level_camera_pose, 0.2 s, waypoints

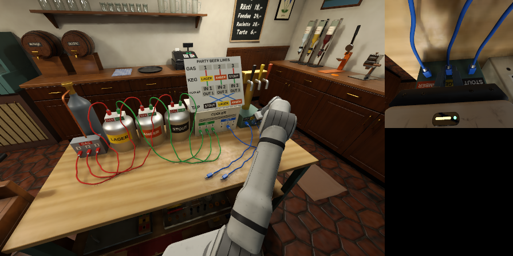R 442 539 797, -14 87 48, -96 0 -28, 15. Base. Camera 1396, 0 60 80, 100 0 0
R611635449486587548404500472015 B500500500

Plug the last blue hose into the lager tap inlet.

R610635451486586548404500472000
